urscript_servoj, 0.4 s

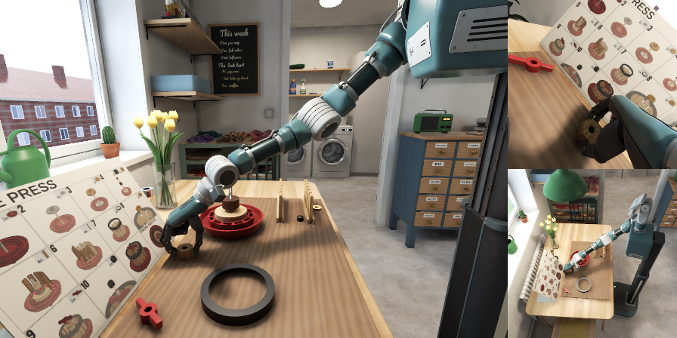R joints 43 -3 -66 42 27 -34 22, 602 137 786, 0 1 -100, 86 52 1, 40, tips 15 19 124, 24 74 125, 6 75 125, -10 40 66, -22 39 60. Torso joints 846. Base. Camera 254 612 1136, 31 -92 -24, -95 -31 -1
servoj([0.7477, -0.0543, -1.1601, 0.7374, 0.4662, -0.6005, 0.3773])
rq_move(149)
set_thumb([0.015, 0.019, 0.124])
set_index([0.024, 0.074, 0.125])
set_middle([0.006, 0.075, 0.125])
set_ring([-0.010, 0.040, 0.066])
set_little([-0.022, 0.039, 0.060])
set_torso([0.846])
set_base([0.000, 0.000, 0.0000])

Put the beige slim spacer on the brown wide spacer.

rq_move(168)
set_thumb([0.015, 0.020, 0.124])
set_index([0.024, 0.072, 0.125])
set_middle([0.006, 0.068, 0.125])
set_ring([-0.010, 0.040, 0.067])
set_little([-0.021, 0.039, 0.060])
set_base([0.000, 0.000, 0.0001])
